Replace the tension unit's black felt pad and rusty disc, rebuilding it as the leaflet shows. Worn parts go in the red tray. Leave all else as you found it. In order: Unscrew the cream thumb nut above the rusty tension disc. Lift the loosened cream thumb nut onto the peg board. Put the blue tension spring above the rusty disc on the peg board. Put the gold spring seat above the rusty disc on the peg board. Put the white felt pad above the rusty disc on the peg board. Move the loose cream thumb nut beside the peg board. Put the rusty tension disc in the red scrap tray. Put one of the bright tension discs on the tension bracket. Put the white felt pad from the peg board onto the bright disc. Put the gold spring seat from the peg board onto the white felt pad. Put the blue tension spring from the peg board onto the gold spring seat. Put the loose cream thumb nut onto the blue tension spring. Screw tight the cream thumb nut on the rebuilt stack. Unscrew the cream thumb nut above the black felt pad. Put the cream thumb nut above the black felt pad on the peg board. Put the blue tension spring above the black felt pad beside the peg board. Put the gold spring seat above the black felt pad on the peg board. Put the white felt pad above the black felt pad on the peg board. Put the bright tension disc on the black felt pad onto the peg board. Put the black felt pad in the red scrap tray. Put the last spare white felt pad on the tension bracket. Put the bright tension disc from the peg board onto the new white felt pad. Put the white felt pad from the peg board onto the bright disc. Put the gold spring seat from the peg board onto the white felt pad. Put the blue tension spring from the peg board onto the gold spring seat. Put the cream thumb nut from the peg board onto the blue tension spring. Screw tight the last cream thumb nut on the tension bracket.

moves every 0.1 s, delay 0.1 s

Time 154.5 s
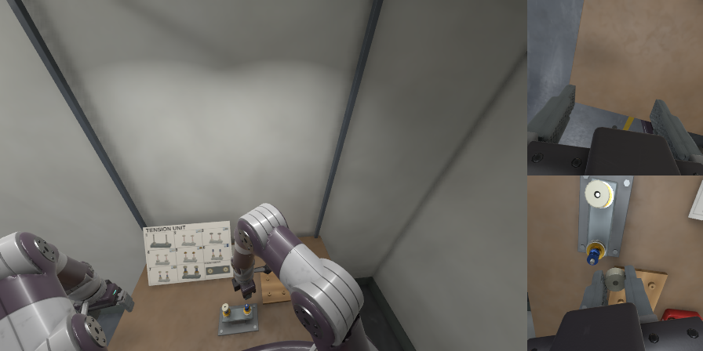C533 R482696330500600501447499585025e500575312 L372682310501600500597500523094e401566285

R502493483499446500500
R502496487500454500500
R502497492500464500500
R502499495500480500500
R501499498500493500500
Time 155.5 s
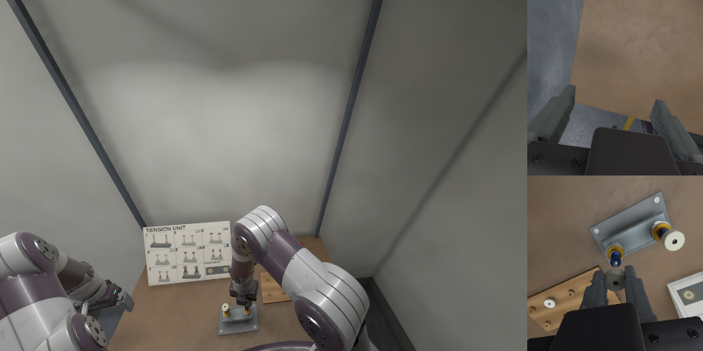C533 R482696324500600500401500516025e499572308 L372682311500600500597500523094e401566286

R501516499
R501512499
R501508499
hold
hold
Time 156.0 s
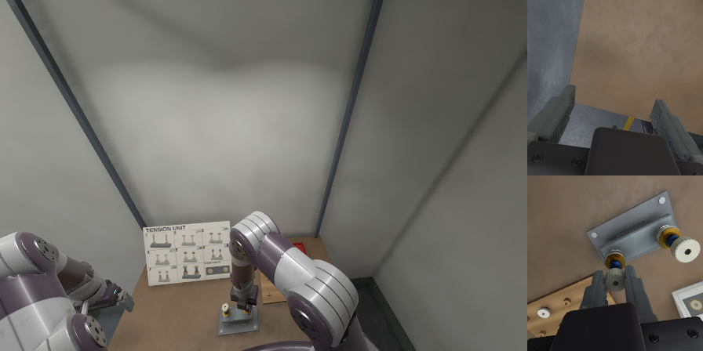C533 R482704323500600500401500516025e496579311 L372682310500600500597500523094e401566285

hold
R501500499500508500500
R501500499500518500500
R501500499500533500500
R501500499500547500500
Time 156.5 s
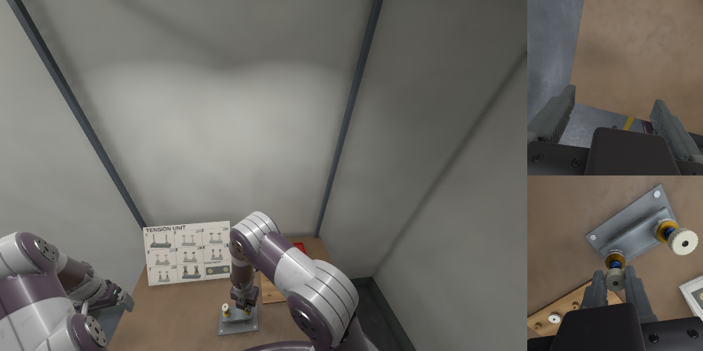C533 R482704323500600500406500534025e496579311 L372682310501600500597500523094e401566285

R501500499500554500500
R501500499500556500500
R502500499501556500500
R502500499501556500500
R502500499500556500500
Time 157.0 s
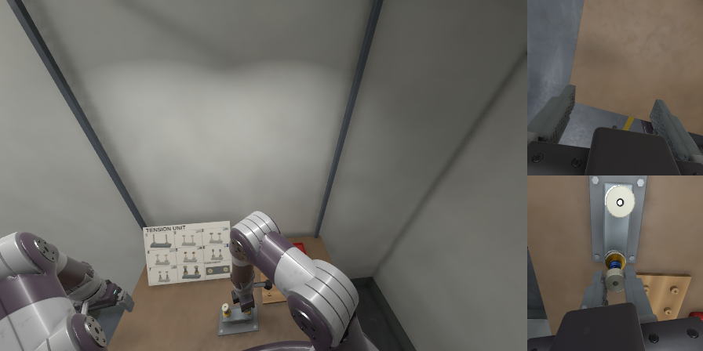C533 R482704324500600500476500597025e496579311 L372682310501600500597500523094e401566285

R502500499500556500500
R502500498500555500500
R502500498500555500500
R502500498500555500500
R502500498500555500500
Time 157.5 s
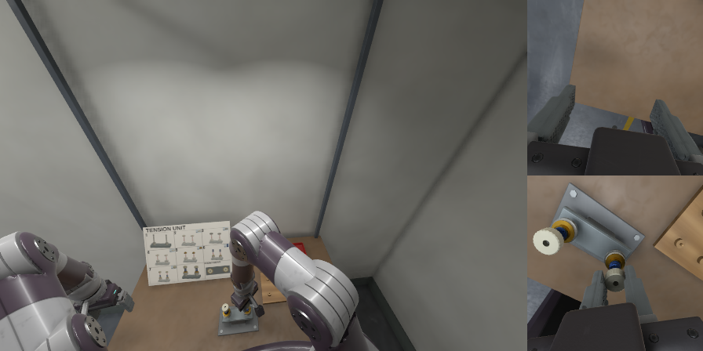C533 R482704324500600500571500571025e496579311 L372682310501600500597500523094e401566285

R501500498500555500500
R501500498500555500500
R501500498500555500500
R501500498500555500500
R501500498500555500500
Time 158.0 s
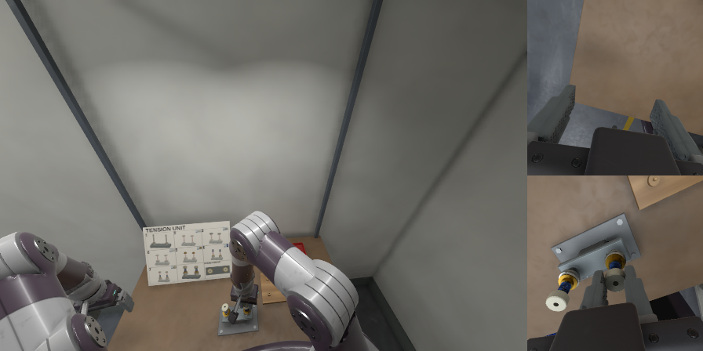C533 R482704324500600500597500477025e496579311 L372682310500600500597500523094e401566285

R501500498500556500500
R500499498500555500500
R500499498500555500500
R500499498500555500500
R500499498500555500500
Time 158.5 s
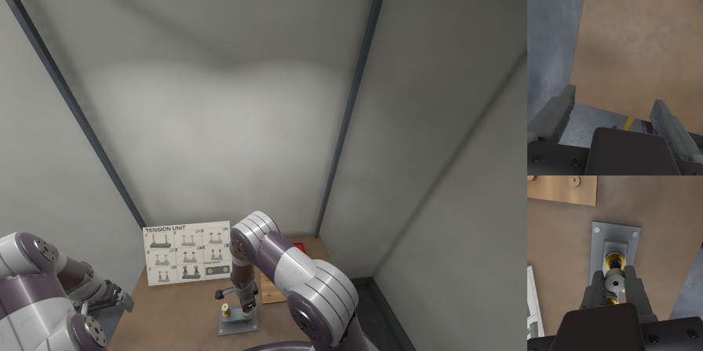C533 R482704323500600500531500405025e496579311 L372682310500600500597500523094e400566285

R500499498501555500500
R500499499501552500500
R500499499500533500500
R500499499500512500500
hold
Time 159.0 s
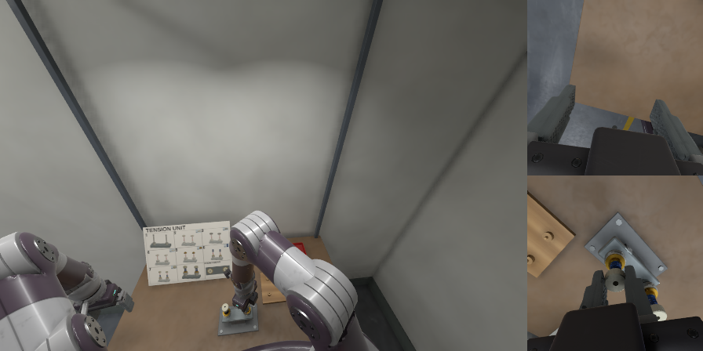C533 R482704323500600500454500411025e496579311 L372682310501600500597500523094e401566285

hold
R500500499500501500515
R500500499500499500508
R500500499500480500500
R501500499500458500500
R502499499500446500500
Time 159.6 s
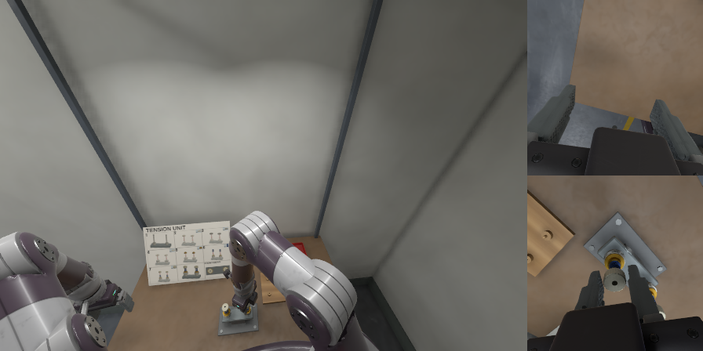C533 R482704324500600500463500407033e496580311 L372682310501600500597499523094e401566285

R502499499500444501500
R501499500500445501500
R501499500500445500500
R501499499500444500500
R501500499500444500500
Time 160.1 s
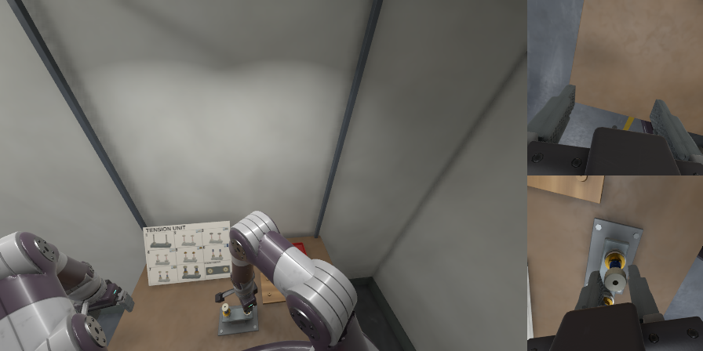C533 R482704324500600500559500419033e495579311 L372682310501600500597500523094e401566285

R501500499500445500500
R501499499499445500500
R501499499499445500500
R501499500500445500500
R502499500500444500500
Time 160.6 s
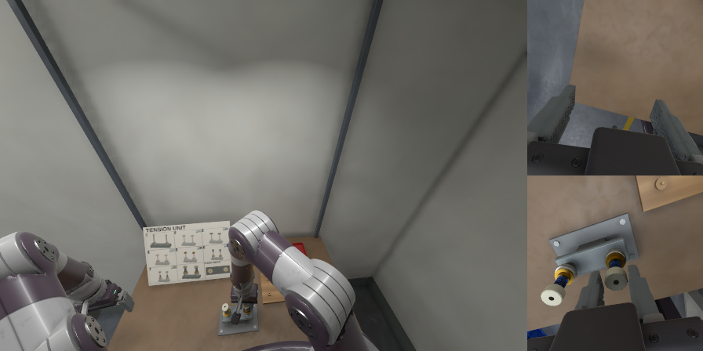C533 R482704323500600500600500509033e495579312 L372682310501600500597500523094e401566285

R502499499500444500500e502501499 Le499501500
R501500499500445500500
R501499499499445500500
R501499499499444500500
R501499500500444501500
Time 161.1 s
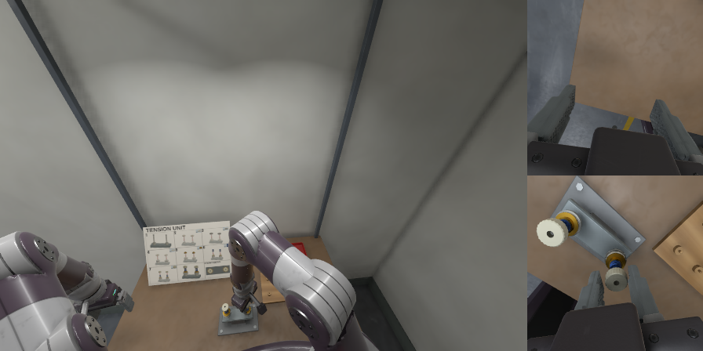C533 R482704323500600500544500590033e495579311 L372682311501600500597500523094e401566286

R501500499500444501500
R501499499500445500500
R501499499500445500500
R501499500500444500500
R502500499500444500500
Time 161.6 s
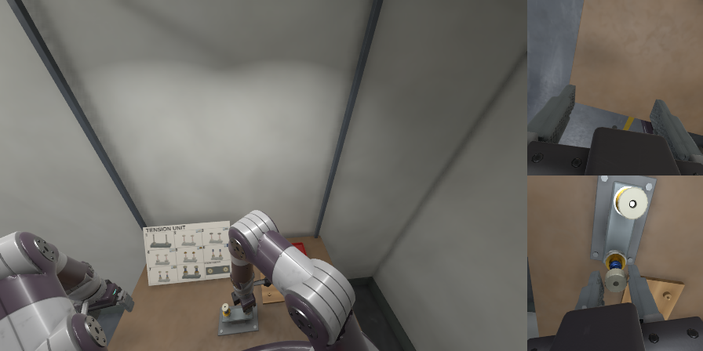C533 R482704323500600500446500584033e495579312 L372682310501600500597500523094e401566285

R501500499500445501500
R501499499500445501500
R501499500500445500500
R501499500500444500500
R501499499500448500486
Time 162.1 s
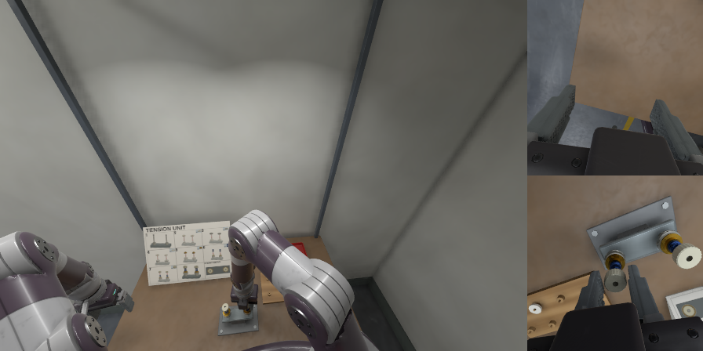C533 R482704323500600500400500497033e495579312 L372682310501600500597500523094e401566285

R502500499500465500500e503501498 Le499501500
R502500499500488501500
R500500500500519501500
R500500500500543500500
R500500500500554500493
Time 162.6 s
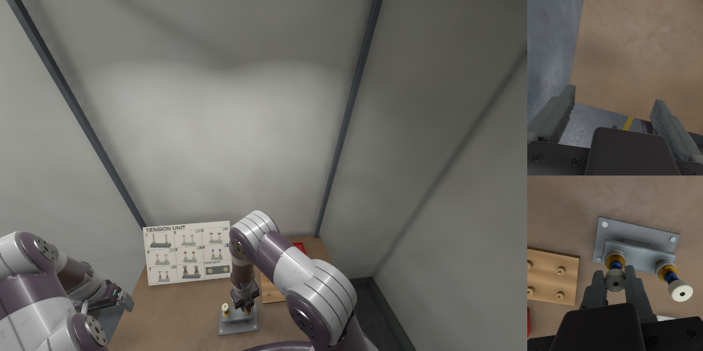C533 R482704324500600500409500458025e495579311 L372682311501600500597500523094e401565286

R500500500501557500504
R501500500501557500500
R501500500500556500500
R501500500500556500500
R502499500500556500500
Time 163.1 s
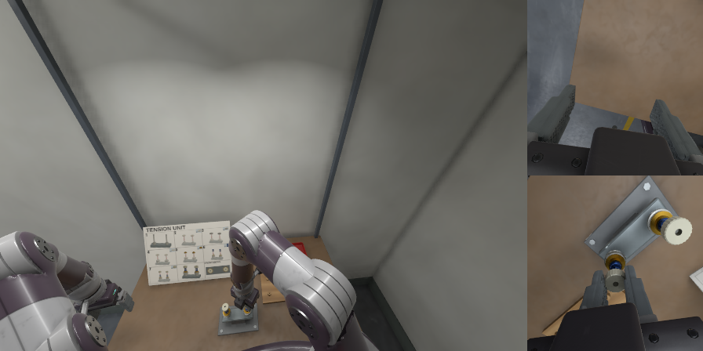C533 R482704324500600500416500554025e496579312 L372682311501600500597499523094e401565286

R502499499500556500500
R502499499500556499500
R502499499500556499500
R502499499500556500500
R502499498500556500500
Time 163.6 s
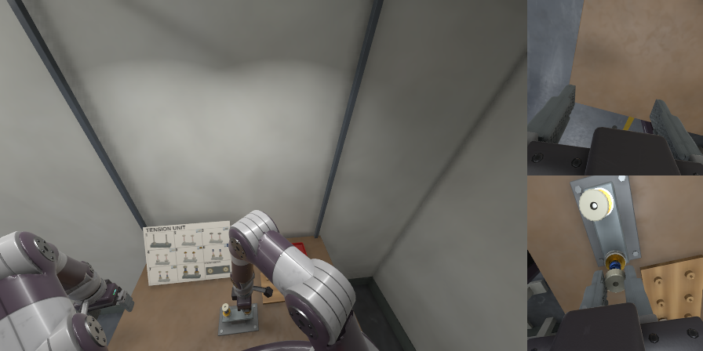C533 R482704324500600500504500600025e495579311 L372682310501600500597500523094e401565285

R502499498500555499500
R502499498500555500500
R502499498500555500500
R502499498500556499500
R502499497500556499500
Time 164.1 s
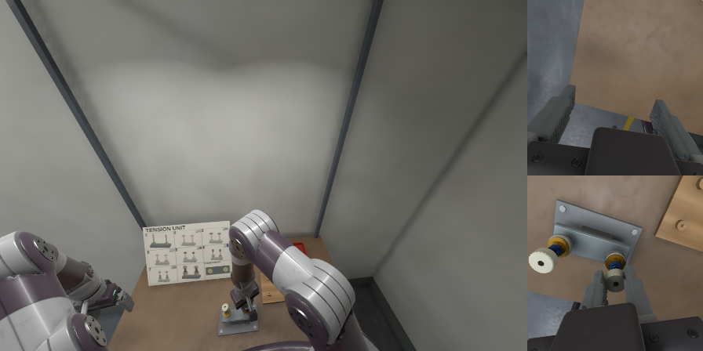C533 R482704324499600500588500548025e495579311 L372682310501600500597500523094e401565285

R501499497500555499500
R501499497500555500500
R501499497500555500500e502501497 Le499501501
R500499497500556500500
R500499497500556500500
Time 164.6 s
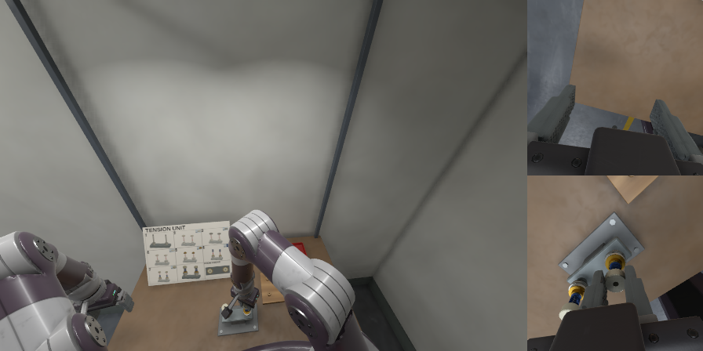C533 R482704323500600500587500450025e495579311 L372682310501600500597500523094e401565285

R500499498500555500500
R500499498500555500500
R500499498500556500500
R500499498500556500500
R499499498500552500500
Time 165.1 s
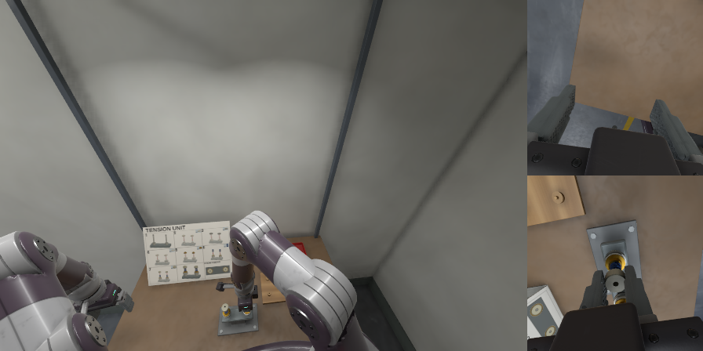C533 R482704323500600500501500400025e495579311 L372682310501600500597500523094e400565285

R499499499500532500500
R500499499500512500500
hold
hold
R500499499501501500514
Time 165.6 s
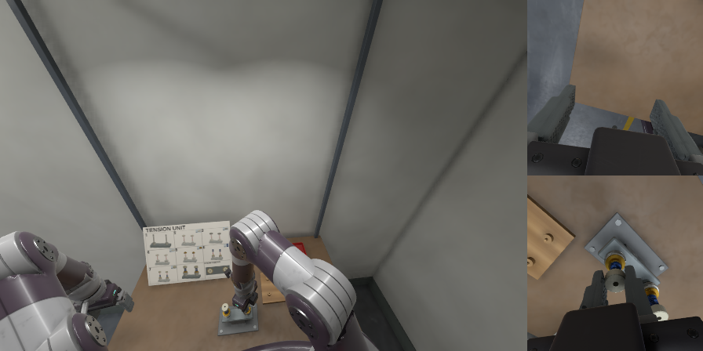C533 R482704323500600500453500412025e495579311 L372682310501600500597500523094e401565285

R500500499501499500508
R500500499500479500500
R500499500500457500500
R501499500500446500500
R501499499500445500500
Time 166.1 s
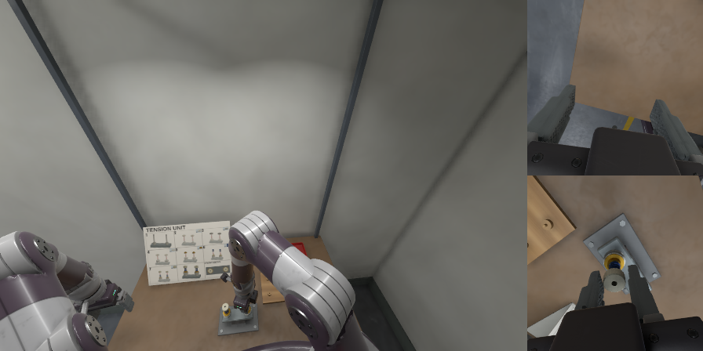C533 R482704324500600500481500402033e495579312 L372682311501600500597499523094e401565286

R501499499499445500500
R501499499499444500500
R502500499500444501500
R502500499500445501500
R501499500500445500500
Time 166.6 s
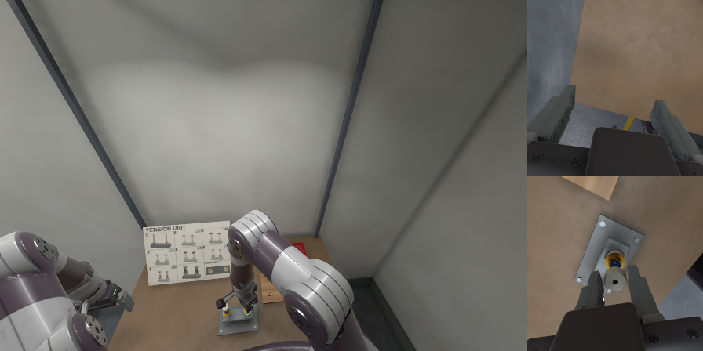C533 R482704323500600500574500433033e495579312 L372682310501600500597500523094e401565285

R501499500500444500500
R501499499500444500500
R501499499500445500500
R501499499499445500500e502501499 Le499501500
R501500499499445500500
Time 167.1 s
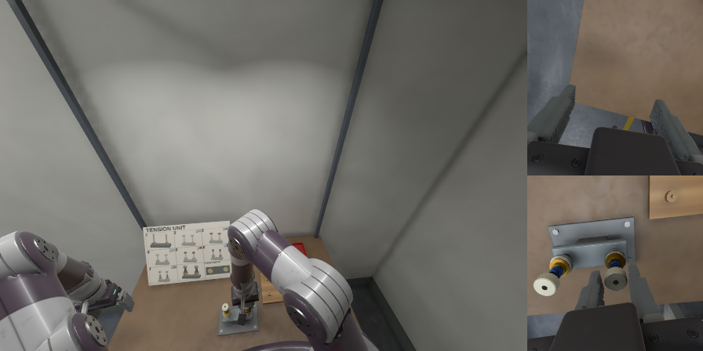C533 R482704323500600501596500529033e494579312 L372682310501600500597500523094e401565286

R501500500500444500500
R501499499500444500500
R501499499500445500500
R502499499500445500500
R502499500500444500500
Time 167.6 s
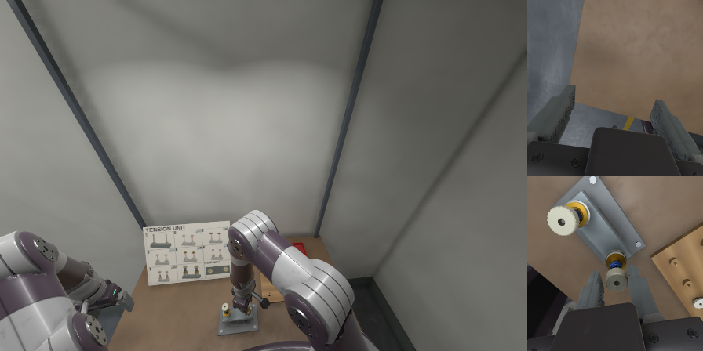C533 R482704323500600500525500597033e495579312 L372682310501600500597500523094e401565286

R501499500500444501500
R501500499500445501500
R501500499500445500500
R501499499500444500500
R501499500500444500500
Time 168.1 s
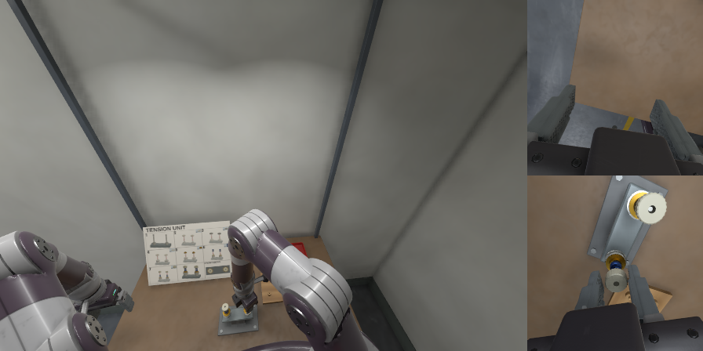C533 R482704323500600500430500571033e494579312 L372682310501600500597500523094e401565285

R501499499500445500500
R501499499500445500500e502501498 Le499501500
R501499500500445501500
R502499500500448501486
R502500499500465500500
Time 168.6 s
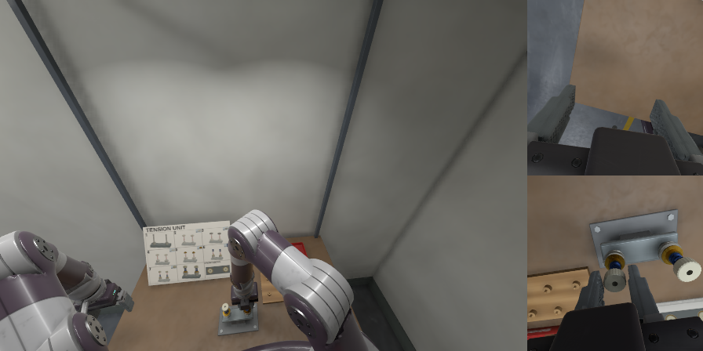C533 R482704324500600500403500477033e495579312 L372682311501600500597500523094e401565285

R501500499500488500500
R501500499500518500500
R501500499500543500500
R501500499500554500493
R501500499500556500504
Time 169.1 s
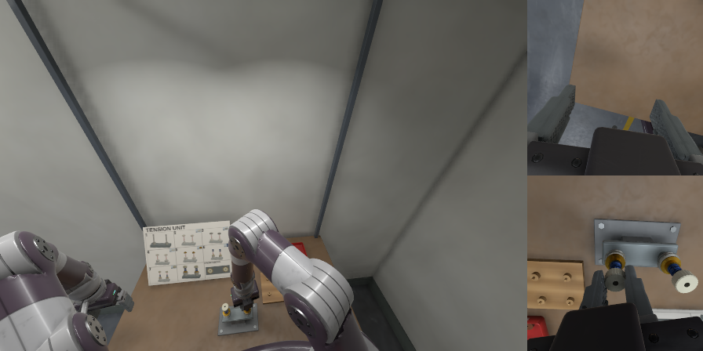C533 R482704324500600500403500476025e495579312 L372682310501600500597500523094e401565286

R501500499500556500500
R501500499500556500500
R501500499500555500500
R501500499500555500500
R501499499500555499500
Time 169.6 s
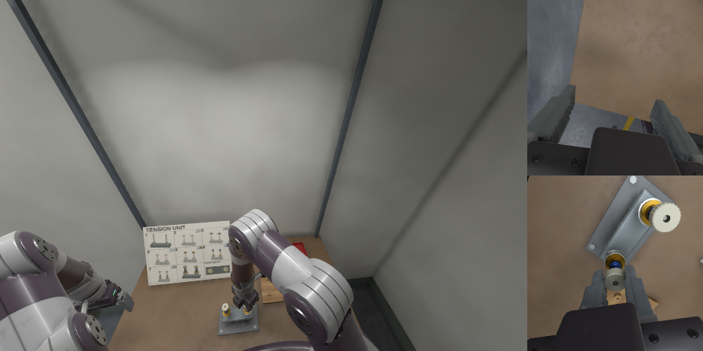C533 R482704324500600500430500571025e495579312 L372682310501600500597500523094e401565285

R501499499500556499500
R501499499500556500500
R501499499500556500500
R501499498500555500500
R501499498500555500500
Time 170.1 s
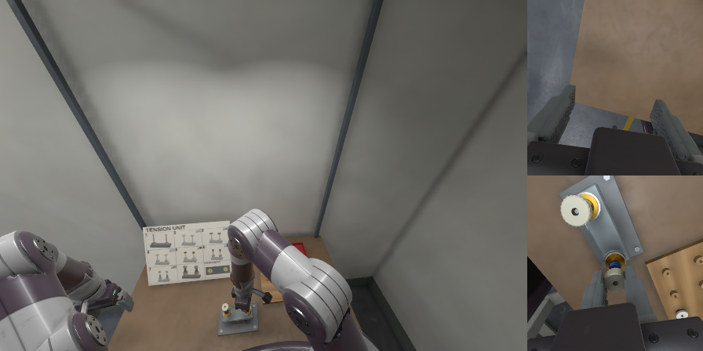C533 R482704324500600500525500597025e494579312 L372682310501600500597500523094e401565285

R501499498501555500500
R501499498501556500500
R501499498500556500500
R501499498500555500500
R501499498500555500500
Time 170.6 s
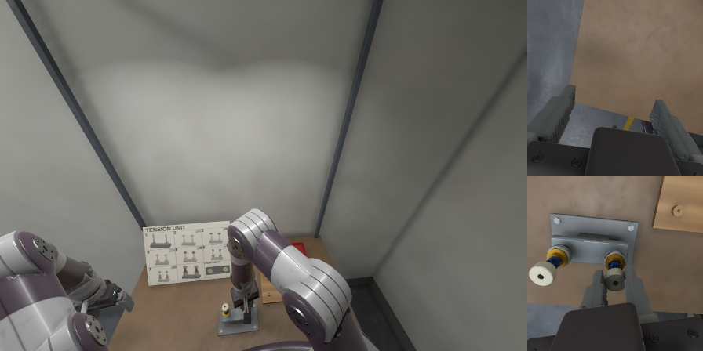C533 R482704323500600501596500529025e494579312 L372682310501600500597500523094e401565285

R501499498500556500500
R501499498500556500500
R501499498500555500500
R501499498500555500500
R501499498500556500500
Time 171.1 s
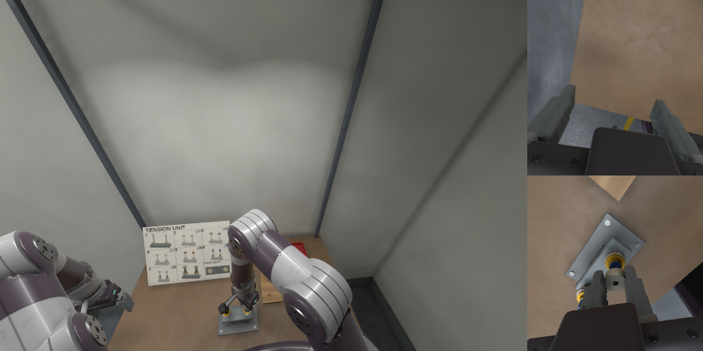C533 R482704323500600500574500433025e494579312 L372682310501600500597500523094e401565285

R501499498500556500500
R500499498500555500500
R500499498500555500500
R500499498500552500500
R500499499500533500500
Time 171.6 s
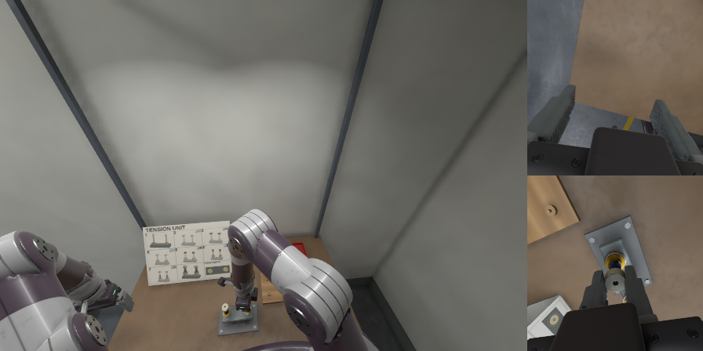C533 R482704323500600500481500402025e494579312 L372682310500600500597500523094e401565285

hold
hold
hold
R501499499500502500514
R501500499500499500508
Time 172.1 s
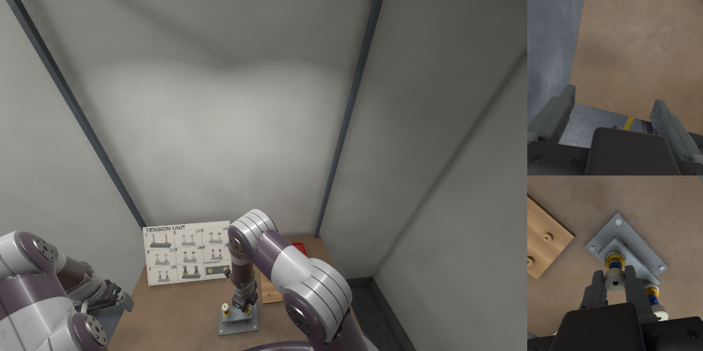C533 R482704323500600500453500412025e494579312 L372682310501600500597500523094e401565285

R500500499500479500500
R501499499500457500500
R502499499500447500500
R502499499500445500500e502501498 Le499501500
R501499499500444501500
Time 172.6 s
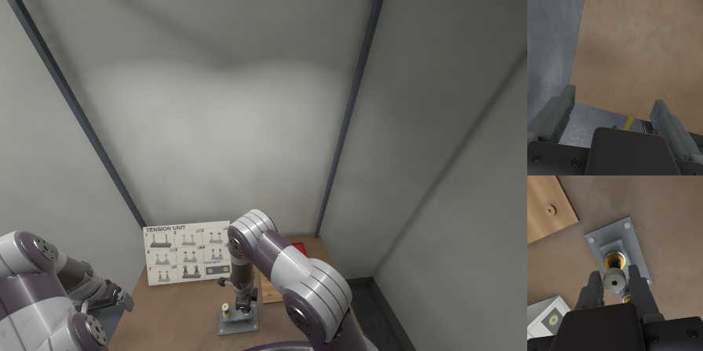C533 R482704323500600500501500400033e494579312 L372682310501600500597500523094e401565286

R500499500500444501500
R501500500500445500500
R501500499499445500500
R501499499499444500500
R501499499500444500500
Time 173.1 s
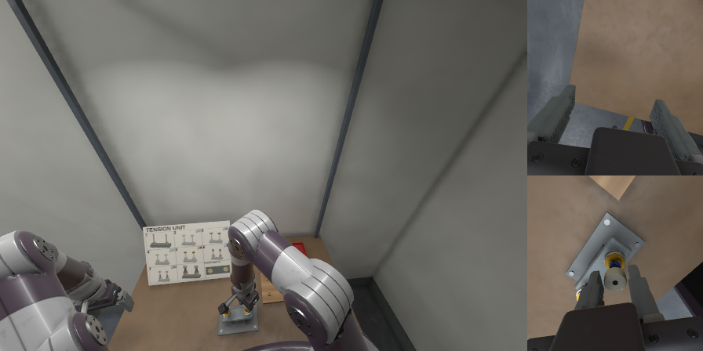C533 R482704323500600500586500449033e495579312 L372682310501600500597500523094e401565286

R501499499500445500500
R502499499500445500500
R502500500500444500500
R501500500500444500500
R501499499500445500500
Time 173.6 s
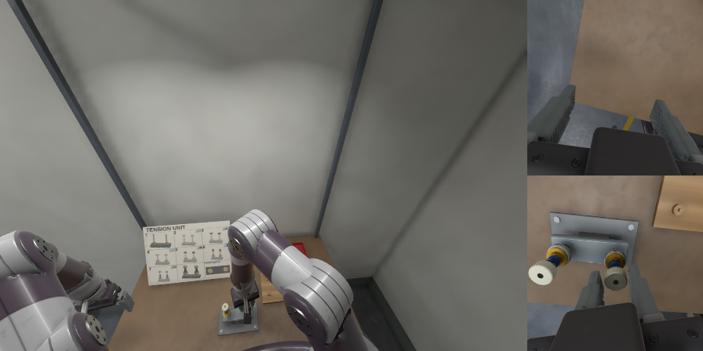C533 R482704324500600500588500548033e495579312 L372682311501600500597500523094e401565286

R501499499500445500500
R501499499499445500500e502501499 Le499501500
R501499499499444500500
R501499499500444501500
R502500499500445501500
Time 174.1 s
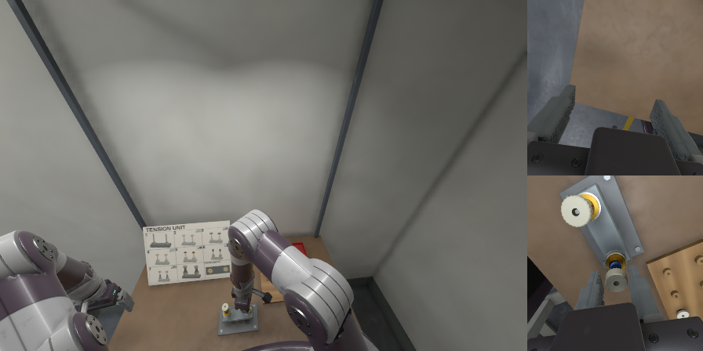C533 R482704323500600500504500600033e495579312 L372681310501600500597499523094e401565285

R501500500500445500500
R501499500500444500500
R501499499500444500500
R502499499500445500500
R501499499500445501500
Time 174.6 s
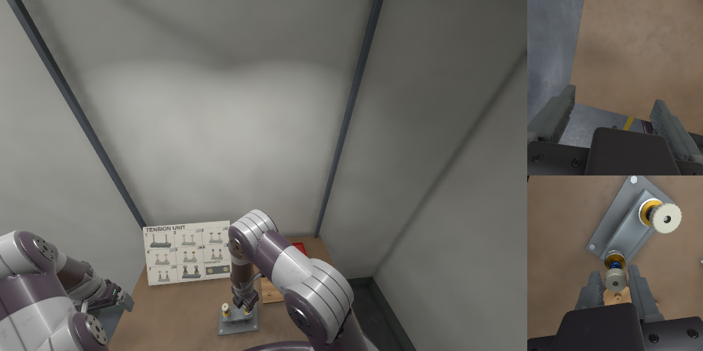C533 R482704323500600500417500555033e495579312 L372681310501600500597500523094e401565285

R501499499500444501500
R501500500500444500500
R501499500500448500486
R501499499500466500500
R501499499500489501500
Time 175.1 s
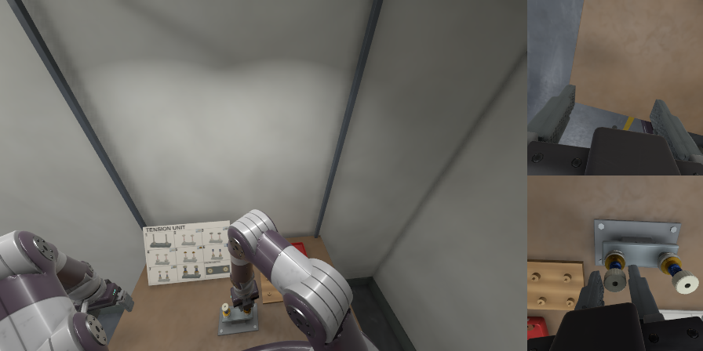C533 R482704324500600500409500458031e495579312 L372681310501600500597500523094e401565285

R500499499500519501500
R500499499500543500500
R501499499501554500493
R501499499501556500504
R501499499500556500500
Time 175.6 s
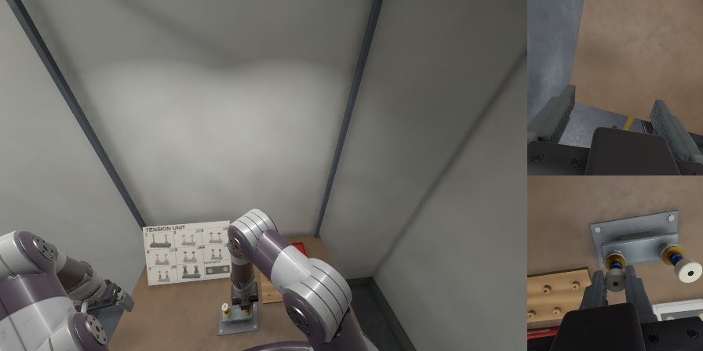C533 R482704323500600500400500496025e494579312 L372681310501600500597500523094e401565285

R501499499500556500500
R501499499500556500500
R501499499500556500500
R501499499500555500500
R502499499500555500500
